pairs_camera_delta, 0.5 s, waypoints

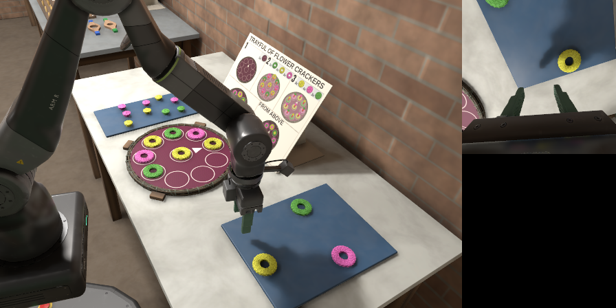R 26 146 840, -4 77 63, 25 62 -74, 54. Base. Camera 739, 4 -77 -63

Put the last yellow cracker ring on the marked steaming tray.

position x=+34 y=+50 z=-11 rotation rx=-0.3 ry=-0.1 rz=+0.0 grip=+21 | base forward=+0 left=+0 turn_left=+0.0
